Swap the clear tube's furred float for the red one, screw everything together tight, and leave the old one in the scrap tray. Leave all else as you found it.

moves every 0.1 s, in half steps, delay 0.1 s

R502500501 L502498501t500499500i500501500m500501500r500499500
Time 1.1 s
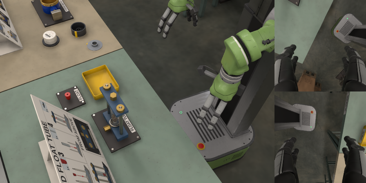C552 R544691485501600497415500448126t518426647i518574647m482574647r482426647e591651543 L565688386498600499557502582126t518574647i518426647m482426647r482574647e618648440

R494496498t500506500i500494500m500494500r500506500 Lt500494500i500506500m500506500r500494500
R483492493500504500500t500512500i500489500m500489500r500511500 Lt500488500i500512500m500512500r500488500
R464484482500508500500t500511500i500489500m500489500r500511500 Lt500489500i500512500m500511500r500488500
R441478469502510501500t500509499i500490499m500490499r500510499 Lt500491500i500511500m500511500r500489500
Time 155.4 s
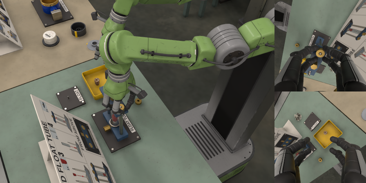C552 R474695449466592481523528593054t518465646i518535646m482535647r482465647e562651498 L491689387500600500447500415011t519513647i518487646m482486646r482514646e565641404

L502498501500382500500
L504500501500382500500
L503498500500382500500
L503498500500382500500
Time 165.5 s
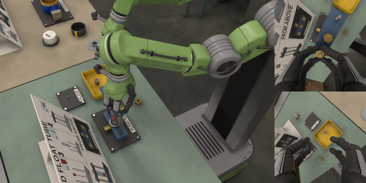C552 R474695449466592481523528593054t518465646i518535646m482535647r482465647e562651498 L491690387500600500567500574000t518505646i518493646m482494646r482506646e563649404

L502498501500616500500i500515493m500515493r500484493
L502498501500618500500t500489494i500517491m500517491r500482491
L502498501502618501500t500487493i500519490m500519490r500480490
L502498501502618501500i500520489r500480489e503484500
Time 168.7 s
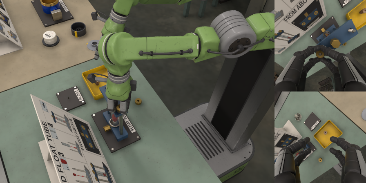C552 R474695449466592481523528593054t518465646i518535646m482535647r482465647e562651497 L491691387501600500520500598000t519504646i518494646m482495646r482505646e566629404

L503496502500462500500t500506500i500496500m500495500r500504500
L502496501500422500500t500508500i500493500m500492500r500508500
L502496501500394500500
L503496500500384500500i500494501r500506501
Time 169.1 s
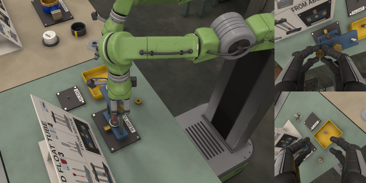C552 R474695449466592481523528593054t518465646i518535646m482535647r482465647e562651497 L491690387500600500482500598005t519511646i518490646m482489646r482510646e566631405

L504496501500382500500i500497501m500498501r500502501
L504496501500380500500i500499500r500501500
L503496500500382500500
L503496500500382500500
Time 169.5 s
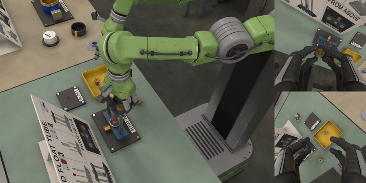C552 R474695449466592481523528593054t518465646i518535646m482535647r482465647e562651498 L491690387500600500415500553011t519513646i518486647m482486647r482514647e566635405

L502498501500382500500
L502500501498382499500
L502500501500382500500
L503498500500382500500
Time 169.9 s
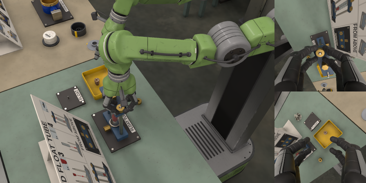C552 R474695449466592481523528593054t518465646i518535646m482535647r482465647e562651498 L491689387500600500404500472011t519513646i518486646m482486647r482514646e565638404

L504498501500382500500
L503498500500382500500
L503500502500380500500
L503498500500382500500
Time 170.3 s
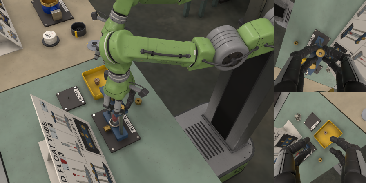C552 R474695449466592481523528593054t518465646i518535646m482535647r482465647e562651498 L491689387500600500456500410011t519513646i518486646m482486647r482514646e565642404

L503498500500382500500
L503498500500382500500
L502498501500382500500
L503500502500382500500
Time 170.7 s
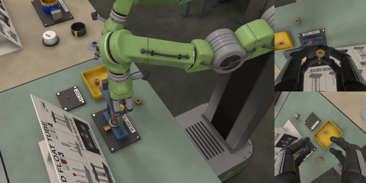C552 R474695449466592481523528593054t518465646i518535646m482535647r482465647e562651498 L491689387500600500538500407011t519513646i518486646m482486647r482514646e564644404

L503498500500382500500
L503498500500382500500
L503498500500382500500
L502500501500382500500
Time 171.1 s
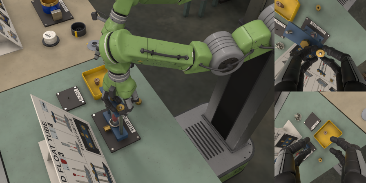C552 R474695449466592481523528593054t518465646i518535646m482535647r482465647e562651498 L491689387500600500594500466011t519513646i518486646m482486647r482514646e564647404

L503502500500382500500
L503502500500382500500
L504502501499382502500
L503500502499382502500
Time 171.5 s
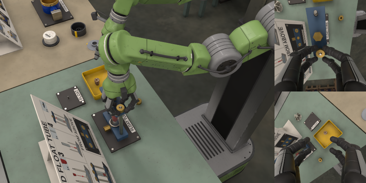C552 R474695449466592481523528593054t518465646i518535646m482535647r482465647e562651498 L491690387500600500588500547011t519513646i518486646m482486647r482514646e563649404

L504500501500406500500
L503498500500450500500
hold
hold
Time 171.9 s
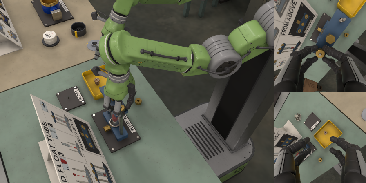C552 R474695449466592481523528593054t518465646i518535646m482535647r482465647e562651498 L491690387500600500553500585011t519513646i518486646m482486647r482514646e563650404

hold
Rt500505500i500495500m500494500r500506500 Lt500496500i500505500m500506499r500495500
Rt500511500i500489500m500489500r500511500
Rt500512500i500488500m500488500r500512500 Lt500496500m500505500
Rt500504499i500494499m500494498r500506498 Lt500496500i500505500m500504500r500495500
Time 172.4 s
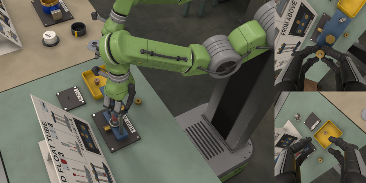C552 R474695449466592481523528593040t518473646i518528646m482528647r482472647e562651498 L491690387500600500553500585004t519510646i518490647m482490646r482510647e563650404

Rt500516494i500477492m500476491r500524491 Lt500496500i500505500m500505500r500495500
Rt500503500i500497500m500497500r500503500 Lt500496500m500505500r500495500
Rt500510498i500486496m500485496r500515496 Lt500490495i500516492m500517492r500484492
Rt500495503i500508504m500509504r500491504 Lt500479488i500530481m500531481r500470481
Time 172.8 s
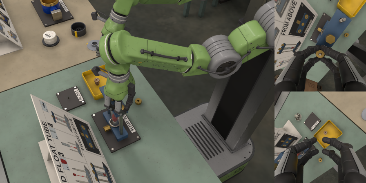C552 R474695449466592481523528593013t518484643i518513643m482513642r482488642e562651498 L491690387500600500553500585000t519507647i518493647m482493647r482507647e563650404

Lt500472482i500539471m500540470r500461471
Rt500494502 Lt500476484i500535474m500535474r500466475
L502498501500504500500
L502498501500512500500
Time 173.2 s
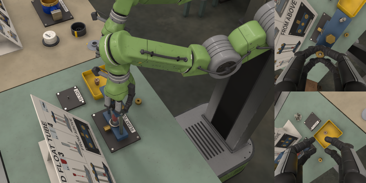C552 R474695449466592481523528593024t518480646i518520646m482520646r482480646e562651498 L491691387500600500553500585000t519503645i518496645m482497645r482503645e563650404

L502498501500538500500i500536474
L502498501502576501500t499473481i500540469m500539469r500462470
L502500501502604501500t499471480i500542466m500541466r500459467
L502498501500614500500t499470477i500544461m500544461r500457462
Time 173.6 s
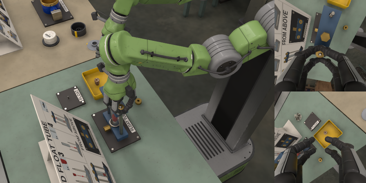C552 R474695449466592481523528593026t518479646i518521647m482521646r482479646e562651498 L491691387500600500580500560000t519502644i518496646m482497646r482503645e563649404

L502498501500614500500t499469476i500546458m500545458r500455460
L502498501500614500500i500546457r500455459
L502498501500616500500
L502500501500616500500e503484500
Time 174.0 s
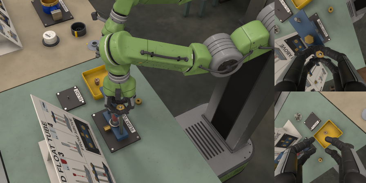C552 R474695449466592481523528593026t518479646i518521647m482521646r482479646e562651497 L491691387500600500599500484000t519502644i518495646m482496646r482504645e563648404

L502500501500616500500
L502498501500614500500
R506502499501500498500 L502498501502614501500t499472479m500546457
R511508495502500497500 L502500501500614500500i500547456
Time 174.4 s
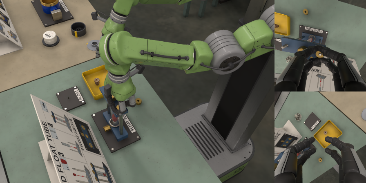C552 R474695449466592481523528593026t518479646i518521647m482521646r482479646e562651497 L491690387500600500556500417000t519499642i518495647m482496646r482504645e564646404

R520516489503500495500 L502500501500614500500
R530524482506500492500 L503500502500616500500
R537532475505500489500 L503500502500616500500i500548455
R545540470508500486500 L503500502500616500500
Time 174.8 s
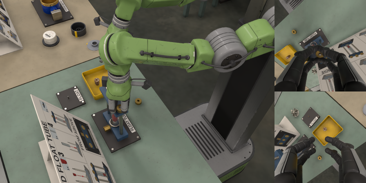C552 R478699446470594484524524594026t518479646i518521647m482521646r482479646e562651497 L491691387500600500479500402000t519498642i518493647m482496646r482504645e565643404

R552546468509500484500 L503498502500614500500
R555548463509500484500 L503498500500614500500t499474480i500550454
R556550461510500482500 L501500498502616501500r500457460
R556550458508500481500 L500500497502616501500
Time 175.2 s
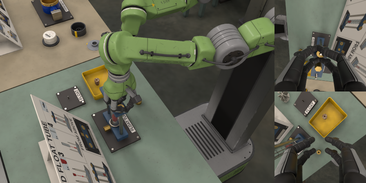C552 R489709439481598490526515595026t518479646i518521647m482521646r482479646e561652494 L491690387501600500415501448000t519497641i518492648m482496646r482502644e565641404

R554550462508500481500 L501500498500616500500
R551548465507500483500 L502500501499614502500
R549544468508500486500 L503500500500614500500
R544536472506500487500 L503498500502614501500
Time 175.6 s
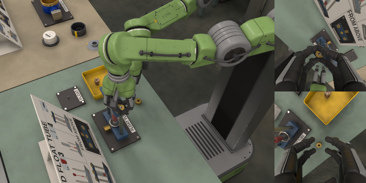C552 R498718432492600496528507596026t518479646i518521647m482521646r482479646e559653489 L491691387500600500401500517000t519497641i518492648m482495646r482502644e565638405

R535528478505500489500 L502498501502616501500r500457461
R523520484503500492500 L503500500500616500500t499475482i500550456m500545459r500458463
R514512490501500496500 L502500501500590500500t499475481i500550454m500546458r500457462
L502500501500548500500m500546456r500457461
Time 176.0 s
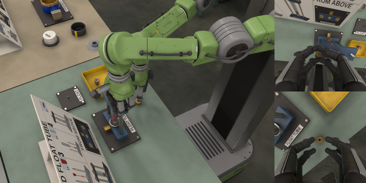C552 R506724428499600500528500596026t518479646i518521647m482521646r482479646e557654485 L491690387500600500444500583000t519497641i518492648m482496646r482502644e566634405

Li500551453
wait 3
Lr500458462
R500500503 L502500501
hold
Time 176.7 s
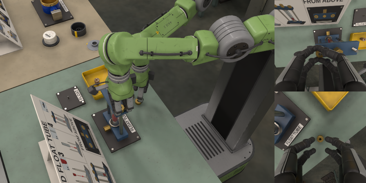C552 R506725427500600500528500596026t518479646i518521647m482521646r482479646e557654485 L491690387501600500463500593000t519497641i518492648m482494647r482501643e566633405

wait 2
Rt500504500i500496500m500496500r500504500 Lt499479485i500546461m500543463r500463469
Rt500503499i500495499m500495499r500505499 Lt499500497i500523483m500520485r500487489
Rt500501500i500498500m500499500r500501500 Lt499526504i500489497m500486498r500520502
Rt500501500i500498500m500499500r500501500 Lt499530506i500475499m500474500r500533504
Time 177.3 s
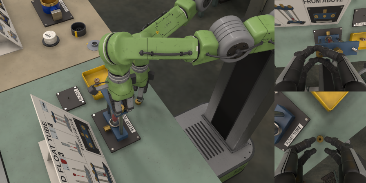C552 R506725427500600500528500596021t518481646i518518647m482519646r482482646e557654485 L491691387500600500463500593000t519499641i518492648m482493647r482500643e566634405

Rt500504499i500494498m500495498r500505498 Lt499530506r500532505
Rt500499500i500499500m500500501r500500501 Lt500516502m500481502r500523503
Rt500503500i500495499m500495499r500505499 Lr500508500
Rt500500501i500503501m500501501r500499501 Lr500502500
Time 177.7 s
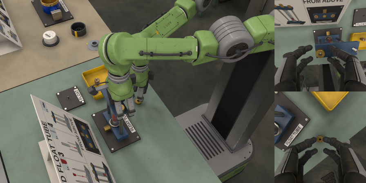C552 R506725427500600500528500596015t518483646i518514646m482516645r482484645e557654485 L491691387501600500463500593042t518529647i518471647m482471647r482529647e566634405

Rt500502499i500498499m500497499r500503499 Lt500503500
Rt500499501i500503501m500502501r500498501 Lt500503500
L502492501
Rt500499501 L503482502t500503500
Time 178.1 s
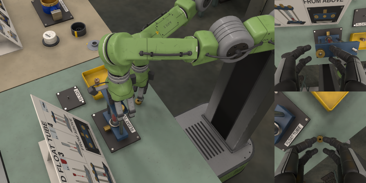C552 R506725427500600500528500596014t518484646i518514646m482515646r482485646e557654485 L491691387500600500462500593049t519532646i518467647m482467647r482533647e566634405

L503466502
L506452499499500502500t500501500
L515452489497500505500t499500500
L531470473495500507500t500499500e532496496
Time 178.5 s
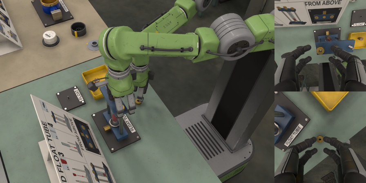C552 R506725427500600500528500596017t518483647i518516647m482516647r482484647e557654485 L491686387500600500463500593051t519534646i518467647m482467647r482533647e566631405

L551488458492498511500
L566498444490498515500
R504504501 L577502434487498518500
R504512501 L581502430486498520500
